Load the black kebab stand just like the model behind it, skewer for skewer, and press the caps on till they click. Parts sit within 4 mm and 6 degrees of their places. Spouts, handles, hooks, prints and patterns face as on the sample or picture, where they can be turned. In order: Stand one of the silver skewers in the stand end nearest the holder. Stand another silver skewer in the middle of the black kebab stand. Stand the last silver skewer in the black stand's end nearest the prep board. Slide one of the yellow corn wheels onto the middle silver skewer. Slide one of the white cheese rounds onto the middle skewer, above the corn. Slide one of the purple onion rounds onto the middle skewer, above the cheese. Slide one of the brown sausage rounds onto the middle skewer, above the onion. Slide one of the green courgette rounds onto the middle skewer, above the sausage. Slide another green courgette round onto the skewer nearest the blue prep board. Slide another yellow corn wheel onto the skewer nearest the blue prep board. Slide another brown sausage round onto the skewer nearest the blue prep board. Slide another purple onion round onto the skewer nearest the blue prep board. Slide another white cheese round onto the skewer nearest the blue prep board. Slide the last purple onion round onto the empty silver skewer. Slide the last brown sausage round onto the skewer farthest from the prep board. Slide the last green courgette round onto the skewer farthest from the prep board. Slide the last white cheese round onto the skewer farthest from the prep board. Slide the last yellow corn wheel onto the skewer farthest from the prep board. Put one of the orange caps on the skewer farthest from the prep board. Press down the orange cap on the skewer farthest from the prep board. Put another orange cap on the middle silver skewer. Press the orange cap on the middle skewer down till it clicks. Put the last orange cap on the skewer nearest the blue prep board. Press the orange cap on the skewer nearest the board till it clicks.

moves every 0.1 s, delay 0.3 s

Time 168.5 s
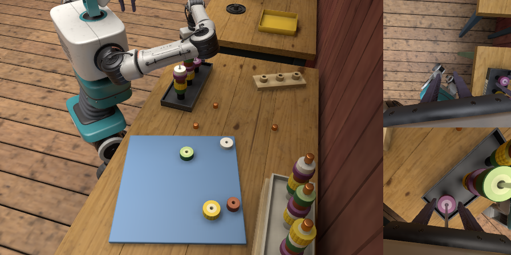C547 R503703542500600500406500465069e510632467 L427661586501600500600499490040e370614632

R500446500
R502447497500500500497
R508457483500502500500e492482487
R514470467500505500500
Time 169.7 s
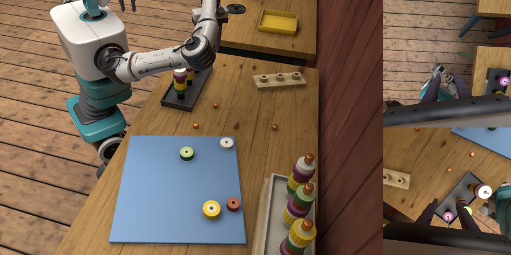C547 R517671510500600501402500480057e504625442 L427661586501600500600499490040e370614632

R519520452500508500497
R516519451499508500500
R512519450499507499500
R509520449499507499500
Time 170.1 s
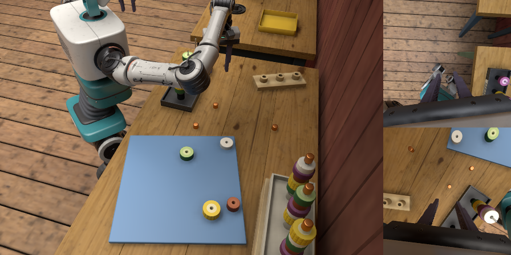C547 R526679489500600501400500491051e499634425 L427662586501600500600499490040e370614632

R505520448499507500500
R502518448499506500500
R501515448500506500500
R500513446500506500500
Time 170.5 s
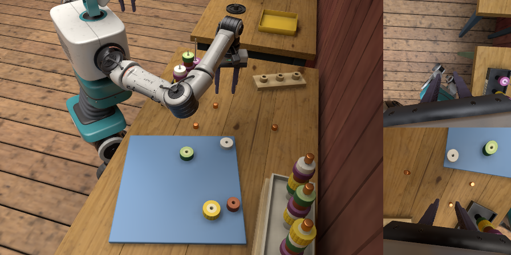C547 R531688467500600500400500502051e491644410 L427661586501600500600499490040e370614632

R500510445499507500500
R500507445499509500500e476519486
R500504445499509500500e480518490
R500503445499508500500e480511490
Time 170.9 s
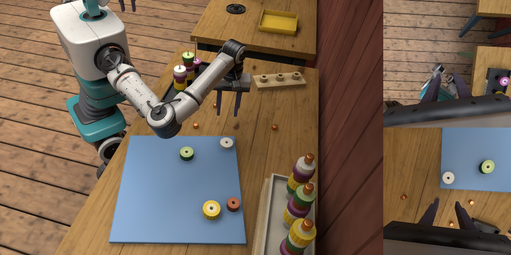C547 R531695443500600501401500512051e479653399 L427661586501600500600499490040e370614632

R500502445499508500500e481503491
R499502444499508500500e484503493
R500501445500507500500e486499494
R500502445499507500500e487492494
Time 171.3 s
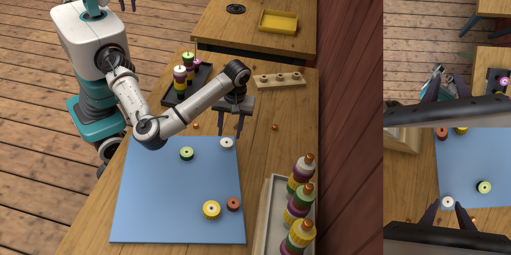C547 R531697419500600501403500525051e469660394 L427661586501600500600499490040e370614632

R500502445499508500500e490488495
R501501445499508499500e493485496
R501502445499509499500e496483498 Le499499500
R501504446499510499500e500482500 Le498500500
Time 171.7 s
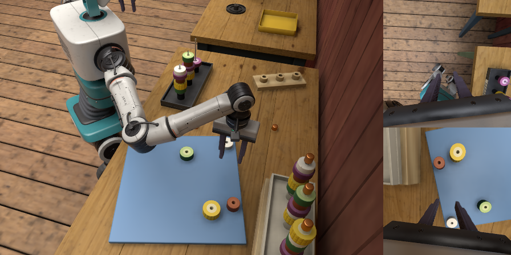C547 R530698395499600501407499536051e462660391 L427662586501600500600499490040e370614632

R502509455499507500500e505487502
R502513466
R502514481
R502511494499500499500
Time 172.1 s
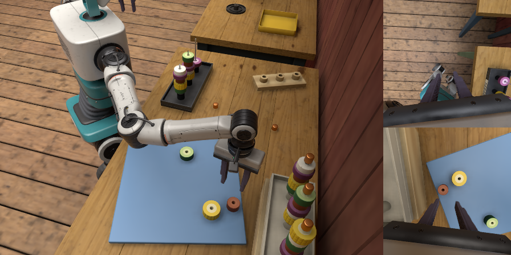C547 R530699371500600501412499548051e460653390 L426662586501600500600499490040e370614632

R502507500
R501504500
hold
hold
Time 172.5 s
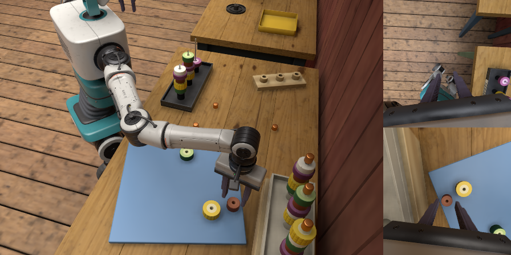C547 R530704364500600500413500549051e462651390 L427662586501600500600499490040e370613632

hold
R500509500
R500518500
R500521500
R500518500
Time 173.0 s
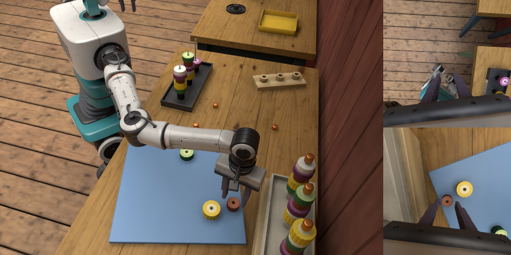C547 R530705364500600500413500549051e461651390 L427662586501600500600499490040e370613632

R500510500
R499503500
hold
R500500500500500500497
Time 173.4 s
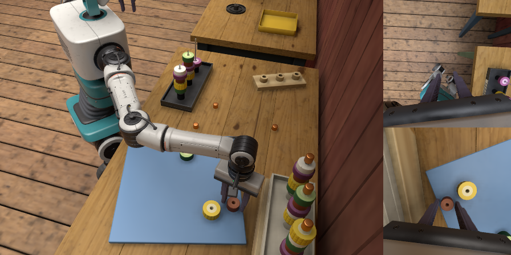C547 R530713364500600500413500549051e460652390 L427661586501600500600499490040e370613632

R501500500500500500496
hold
hold
hold
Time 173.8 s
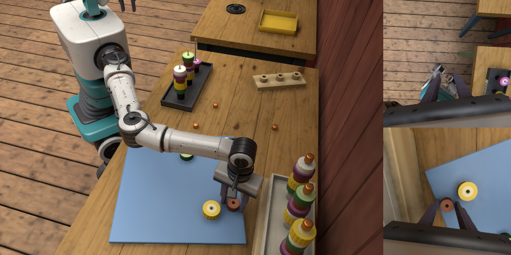C547 R530714364500600500413500549051e460652390 L427661586501600500600499490040e370613632

R500500500500500500497
hold
R500501500500500500497
hold
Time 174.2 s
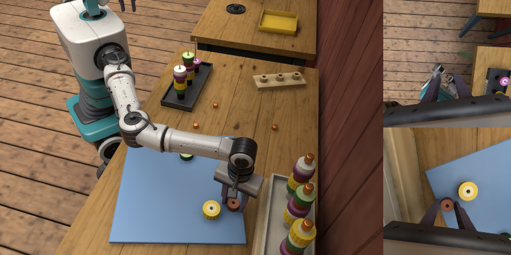C547 R530714364500600500413500549047e460652390 L427661586501600500600499490040e370613632

R500500500500500500497
hold
hold
R500500500500500500497
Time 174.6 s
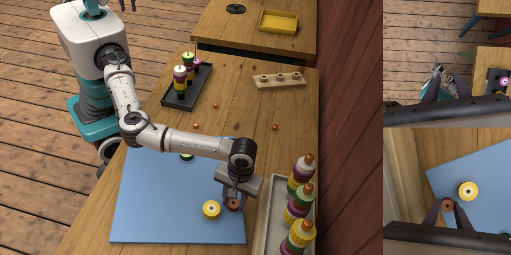C547 R530714364500600500413500549041e460652390 L427661586501600500600499490040e370613632

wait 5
R500499500
R500496500
R500487500
R500476500
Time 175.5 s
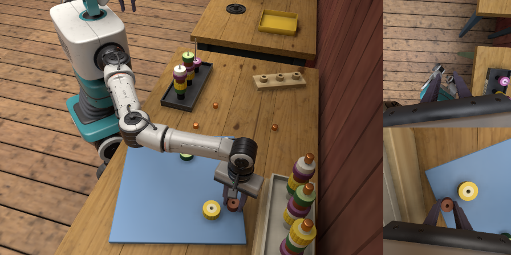C547 R530714364500600500413500549037e460652390 L427661586501600500600499490040e370613632

R500463500
R500453500
R500455500
R500461500
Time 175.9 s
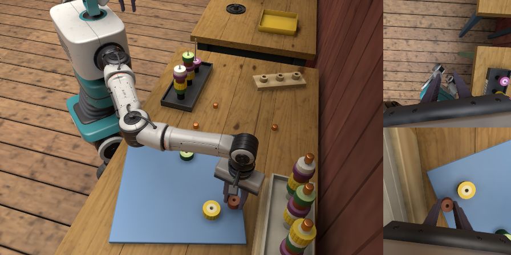C547 R530708364500600500413500549037e461651390 L427661586501600500600499490040e370613632

R500466500e514492508
R499471504e506485505
R499475508e500480503
R500475510e498478503
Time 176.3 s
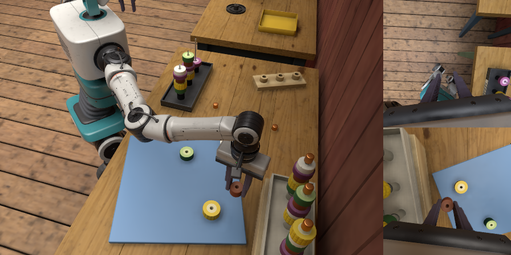C547 R530689364500600500413500549037e466649392 L427662586501600500600499490040e370613632

R501478514500499500500e495480503
R502491530500495500500e486485498
R502504546500492500500e480488494
R501512553501492500500e479484496
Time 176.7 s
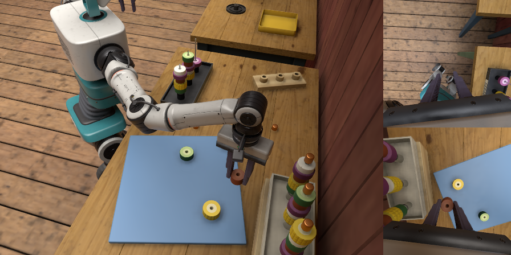C547 R530677367500600500413500549037e468641394 L427661586501600500600499490040e370614631

R501515553501493500500e483480500
R501516553501493500500e491487501
R501516553501493500500
R502516553502493500500
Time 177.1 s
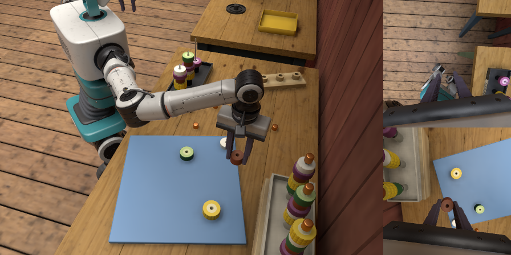C547 R531677384500600499409500540037e461634393 L427661586501600500600499490040e370614631

R502516554502493500500
R502515553501493500500
R502515553501492500500
R502514553501492500500
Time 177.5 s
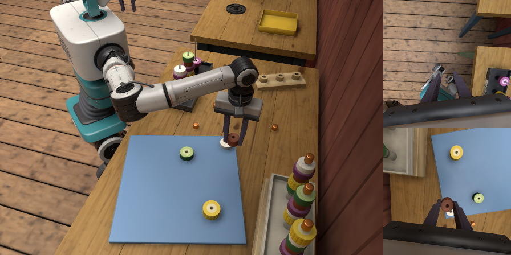C547 R531684407500600499405500531037e459631393 L427661586501600500600499490040e370614631

R501512553501492500500e529527508
R501507554501492500500e539546514
R502502550501493500500e544558521
R501500535501496500500e531537520 Le499499500
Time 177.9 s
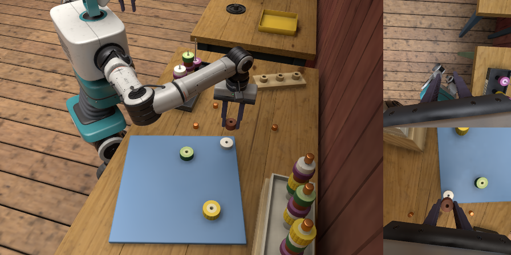C547 R532690430500600499402500519037e468637395 L427661586501600500600499490040e370614631

R501498521500498500500e515510512 Le498500500
R500496514500498500500e509499507 Le502503501
R500496513e508499506
R501498513501498500500e508500506
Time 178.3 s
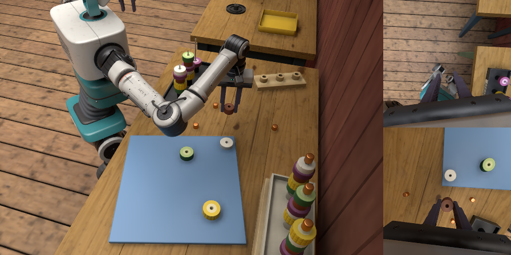C547 R533692450500600500400500510037e484655403 L427662586501600500600499490040e369613631

R501498513e507498505
R500497513500498500500e507496506 Le500499500
R500496515500498500500e508496508 Le500500499
R499492527500497500500e514494515 Le499501499
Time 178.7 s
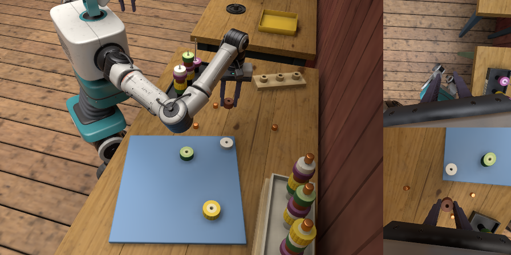C547 R533691456500600500400500507037e487655406 L427661586501600500600499490040e370614632

R498486541500495500500e521489525
R495483549500494499500e523484530
R491483551500494500500e522483532
R487482549501493500500e519482532
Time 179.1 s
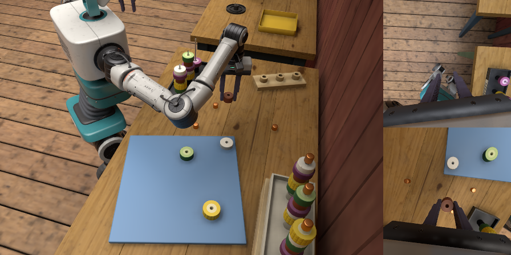C547 R533689464500600500400500504037e492653410 L427662586501600500600499490040e370614632

R483483548501492500500e514477529
R480483548501492500500e511473530
R478483548501492500500e507467531
R477483547500493500500e503464531
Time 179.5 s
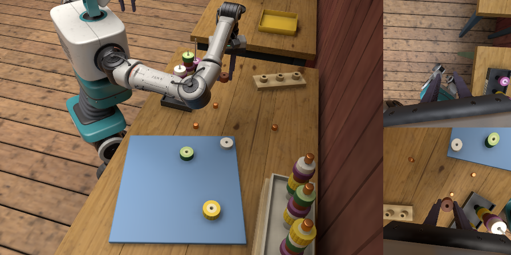C547 R529681486500600500400500494037e502646424 L427661586501600500600499490040e370614631

R477483546500493500500e501466534
R478483546501493500500e499469536
R478483546501493500500e497473538
R477483547501492500500e497479541
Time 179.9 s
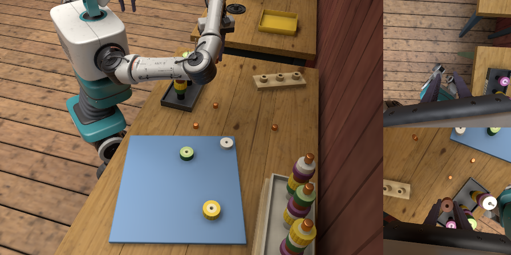C547 R522675504500600500401500484037e505632438 L427662586501600500600499490040e370614632

R477485547501491500500e497484543
R481491541501493500500e496489538
R484498533501496501500
R490504520
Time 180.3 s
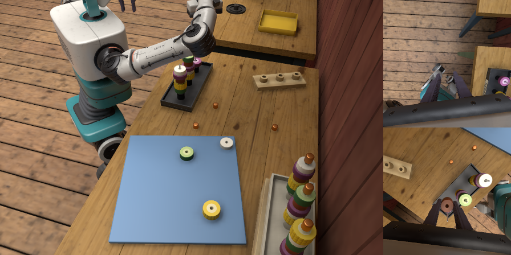C547 R510666527500600500404500472037e504620455 L427662586501600500600499490040e370614632

R496508508
R500507501
R501504499
R500502500
